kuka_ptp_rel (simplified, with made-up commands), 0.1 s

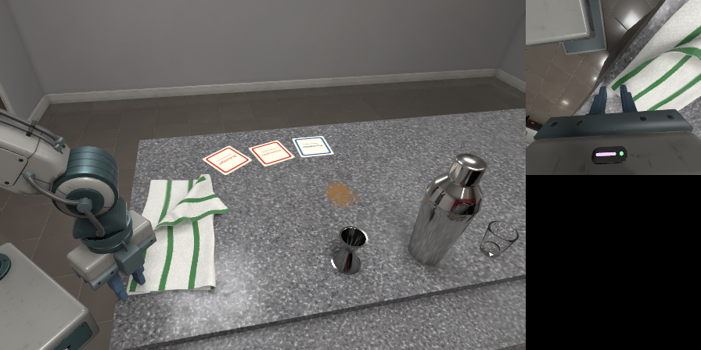R joints -40 1 11 130 0 48 -127, 269 263 22, 1 1 -100, 3 100 1, 24. Torso joints 570. Camera 618 110 518, -41 66 -63, 83 55 3

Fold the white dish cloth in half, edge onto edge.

PTP_REL {A1 0.16, A2 -0.75, A3 -0.08, A4 -0.30, A5 0.22, A6 1.03, A7 -0.39}
GRIP(29.9)
